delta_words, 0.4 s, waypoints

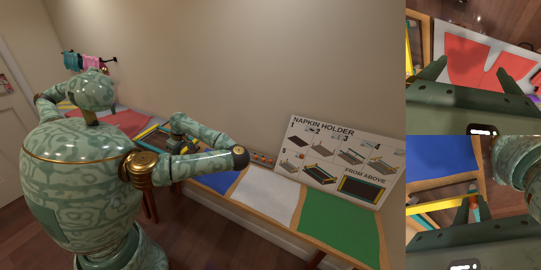R -133 596 689, -15 98 10, -52 0 -85, 21. L -574 497 980, 0 100 0, -89 0 47, 110. Base. Camera 687, 0 57 82, 100 0 0

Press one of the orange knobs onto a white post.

R down 4 tipaway 0 close 21 L right 0 B500500500
